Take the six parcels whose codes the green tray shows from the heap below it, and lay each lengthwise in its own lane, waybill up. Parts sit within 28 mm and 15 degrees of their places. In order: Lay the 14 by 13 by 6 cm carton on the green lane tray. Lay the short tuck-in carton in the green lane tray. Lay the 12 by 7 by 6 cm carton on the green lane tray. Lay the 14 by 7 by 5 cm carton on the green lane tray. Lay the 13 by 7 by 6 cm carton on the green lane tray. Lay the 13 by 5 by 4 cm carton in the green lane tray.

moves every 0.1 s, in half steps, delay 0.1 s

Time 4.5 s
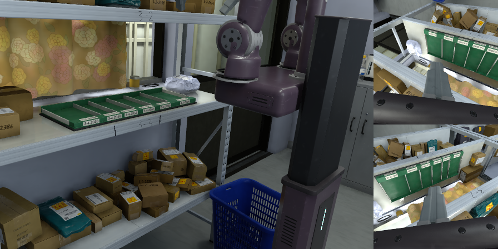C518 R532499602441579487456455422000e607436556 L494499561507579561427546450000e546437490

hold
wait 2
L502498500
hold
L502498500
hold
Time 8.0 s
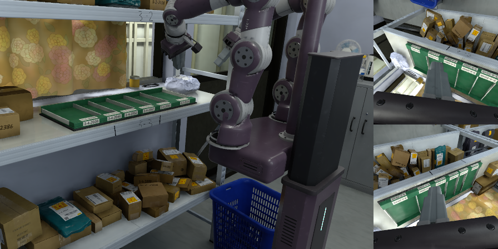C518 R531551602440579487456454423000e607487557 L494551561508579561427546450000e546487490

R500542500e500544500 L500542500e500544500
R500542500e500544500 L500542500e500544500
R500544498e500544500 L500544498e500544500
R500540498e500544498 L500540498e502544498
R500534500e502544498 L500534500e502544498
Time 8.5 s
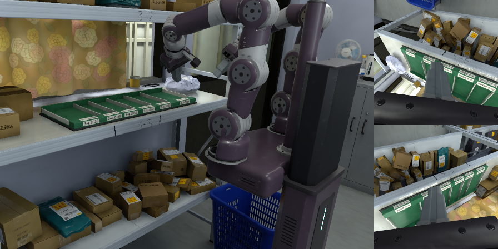C518 R531563602440579487456454423000e607499556 L494562561508579561427546450000e546499490

R502524500e502538498 L500526500e502538498
R502516500e500524498 L502516500e502524498
R500508500 L502506500
hold
hold
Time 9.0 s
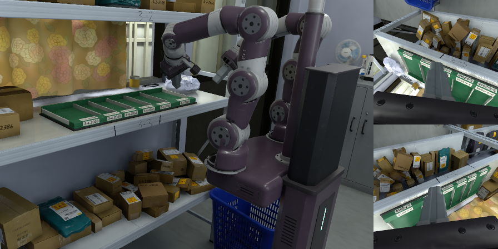C518 R531566602440579487456454423000e607504556 L494566561508579561427546450000e546504490

hold
hold
B503500501
B515500503
B531500506
L491504507498500500500 B544501509
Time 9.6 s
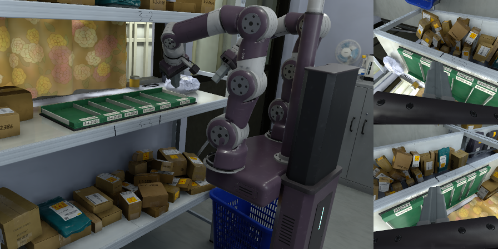C518 R527566604440579487457454422000e602504561 L491565563507579561427546449000e542504494

B550501511
B549501510
B539501508
B524500505
hold
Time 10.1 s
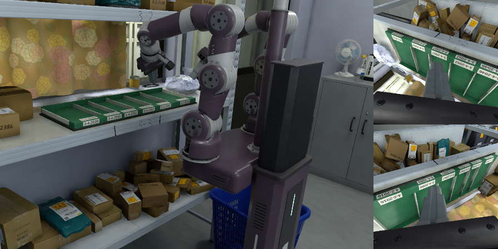C518 R506567619441579484459454421000e585504575 L471567576505579561429546446000e527505507

hold
hold
hold
hold
hold
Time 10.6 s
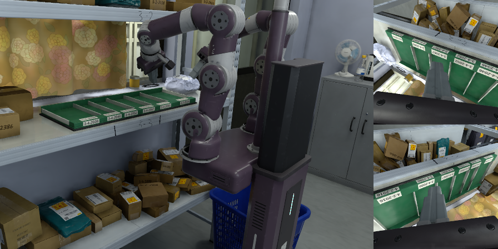C518 R507566618441579484460454421000e584504576 L471566576505579561429546447000e526504507

hold
hold
hold
R500506500 L500506500
R500512500e500514500 L500512500e500514500
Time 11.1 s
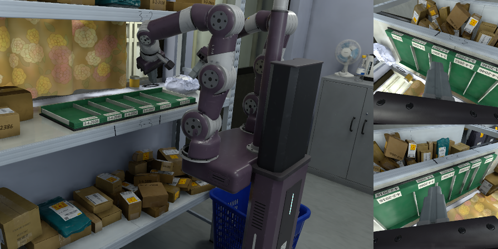C518 R507567618441579484460454421000e584504576 L472567576505579561429546447000e526504507

R500520500e500524500 L500520500e500524500
R500526500e500530500 L500526500e500530500
R500532500e500534500 L500532500e500534500
R500538500e500540500 L500538500e500540500
R500544500e500542500 L500544500e500542500
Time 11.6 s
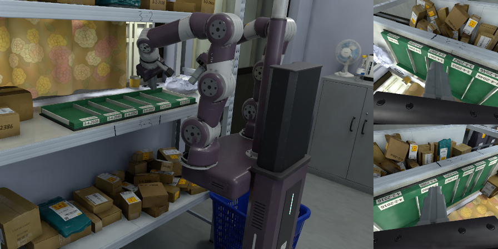C518 R507575618441579484460454421000e584512576 L472575576505579561429546447000e526513507

R500550500e498542502 L500550500e498542502
R500550500e498542502 L500550500e498542502
R500546500e500542500 L500546500e500542500
R500542500e500542500 L500542500e500542500
R500540500e500542500 L500540498e500542500
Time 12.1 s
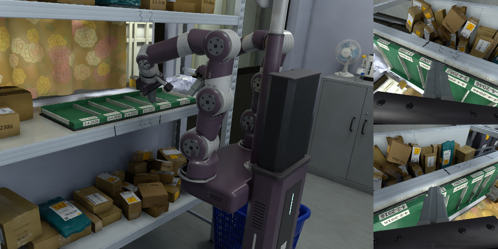C518 R507588618441579484460454421000e584523576 L472588576505579561429546447000e526524507

R500540500e500542500 L500540498e500542500
R500538500e500542498 L500540500e500542500
R500540500e500542500 L500540500e500542500
R500544500e500542500 L500542500e500544500
R500542500e500542500 L500540500e500542500
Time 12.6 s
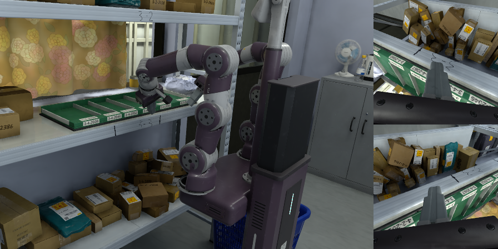C518 R507599618441579484460454421000e584535576 L472599576505579561429546447000e526535507

R500538500e500542498 L500540500e500542500
R500540500e500542500 L500542500e500542500
R500542500e500542500 L500542500e500542500
R502540498e500542498 L502540500e500542500
R502538500e500542498 L500538500e500542500
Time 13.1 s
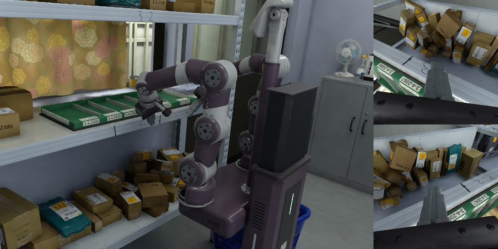C518 R507610618441579484460454421000e584546576 L472610576505579561429546447000e526546507

R500542500e500542500 L500542498e500542500
R500544500e500542500 L500544500e500542500
R500540500e500542500 L500540500e500542500
R500538500e500542500 L500538500e500542500
R500542500e500542500 L500542500e500542500
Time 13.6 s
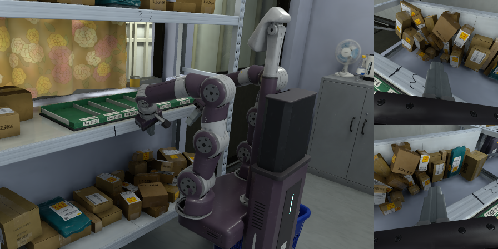C518 R507621618441579484460454421000e584557576 L472621576505579561429546447000e526558507

R500542500e500542500 L500542500e500542500
R500542500e500542500 L502544500e500542500
R500538500e500542500 L500540500e500542500
R500540500e500542500 L500540500e500542500
R500542500e500542500 L500540498e500542500
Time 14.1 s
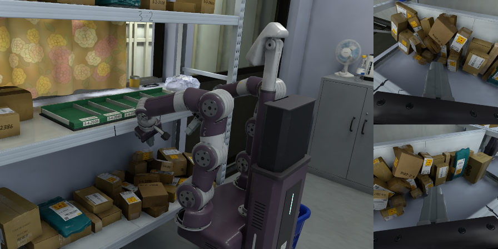C518 R507632618441579484460454421000e584568576 L472632576505579561429546447000e526569507

R500542500e500542500 L500542498e500542500
R500540500e500542500 L500540500e500542500
R500538498e500542498 L500538500e500542500
R500540498e500542500 L500540500e500542500
R500540500e500540500 L500540500e500540500
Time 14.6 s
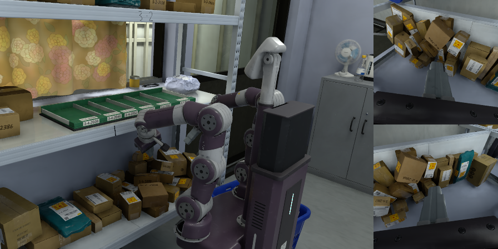C518 R507644618441579484460454421000e584580576 L472643576505579561429546447000e526580507

R500542500e500540500 L500540500e500540500
R500540500e500542500 L500540500e500542500
R502540500e500542500 L500542500e500542500
R502540500e500542500 L500540500e500542500
R500536500e500542498 L502534500e502542498
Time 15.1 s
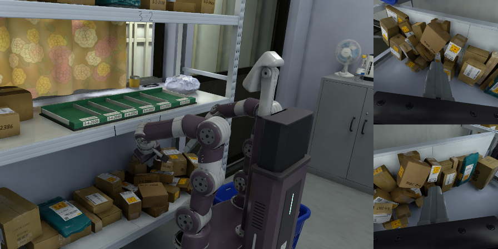C518 R507655618441579484460454421000e584591576 L471654576505579561429546447000e526591507

R500528500e502544498 L502528500e502542498
R500520500e502532498 L500522500e502532500
R500514500e500518500 L500514500e500518500
R500508500
L500502500
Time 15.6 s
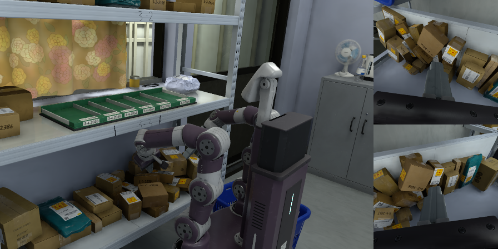C518 R507660618441579484460454421000e585598576 L472659576505579561429545447000e526598507

hold
hold
R493520507500506500500 L492524517498504504500
R487544515500514502500 L484548539495510508500
R478566524498520504500 L478572560493516509500
R473576530498522504500 L475584576493518513500
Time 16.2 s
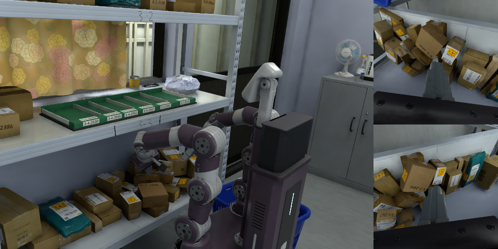C518 R505666620439578488455453424000e582597579 L469666581505581559425542449000e518597512

R469586533497526506500 L474592588493520515500
R469590535499530506500 L473592592493522515500
R470592537500530504500e446510559 L471592590492522517500
R471592535498528504500e440522559 L469590589492520519500e430532600
R472590536497528506500e438530556 L466590587492520519500e434542602
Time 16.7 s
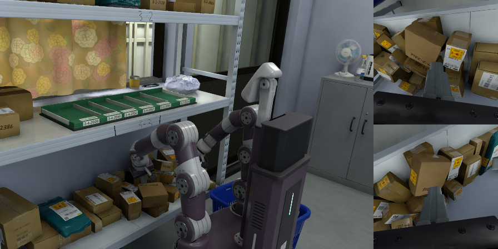C518 R496690629435576501440449438000e568599594 L462690604505586550411527462000e496603535

R477582532500526504500 L464586583493520515500
R483564527502522502500 L472568566495516512500
R488544519502516502500 L480546546497510508500
R493522509502510502500 L490522525499506506500
hold
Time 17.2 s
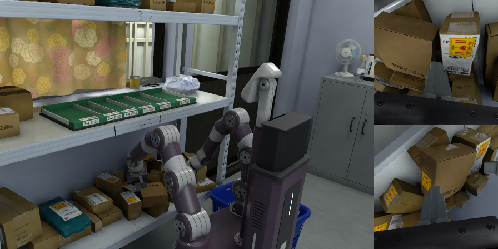C518 R491708636434574512431447450000e557606603 L455708621503590544405516474000e486614552

hold
hold
hold
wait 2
L498498498
hold
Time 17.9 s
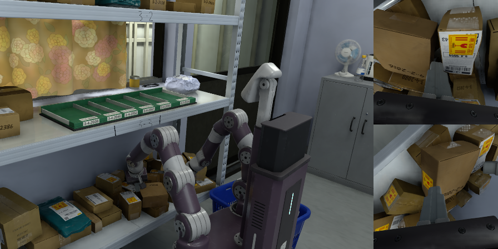C518 R491708637434574513431447451000e557607603 L455709622502590544404515475000e486614552

hold
hold
R499508514498498504500 L494504520
R495518528495496508500 L490510539498498498500
R492526537495496510500 L490518539
R492526537497496508500 L496518526
